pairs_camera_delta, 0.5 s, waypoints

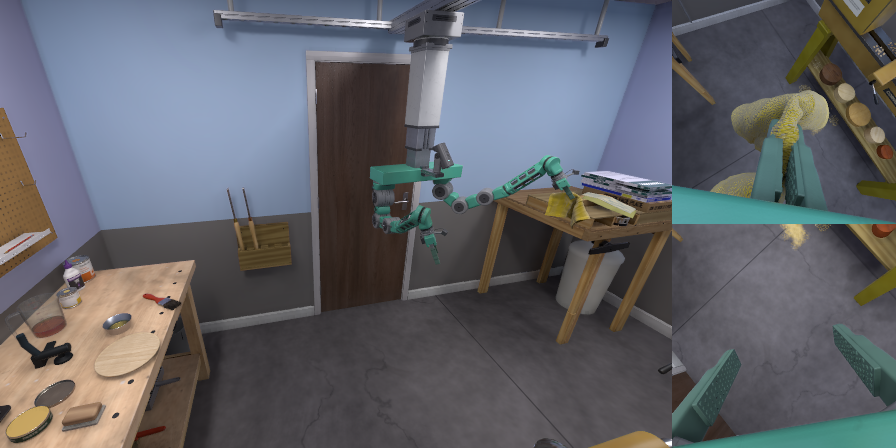R 519 168 1510, 39 88 27, -22 38 -90, 104. L 1337 -140 1644, 56 83 1, -49 34 -80, 6. Base. Camera 1989, 0 -92 -40

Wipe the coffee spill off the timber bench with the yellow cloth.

R: position x=-1 y=+0 z=+0 rotation rx=-0.1 ry=+0.0 rz=-0.1 | L: position x=-1 y=+1 z=+0 rotation rx=+0.1 ry=-0.3 rz=-0.1 grip=-1 | base forward=-11 left=+44 turn_left=+4.7
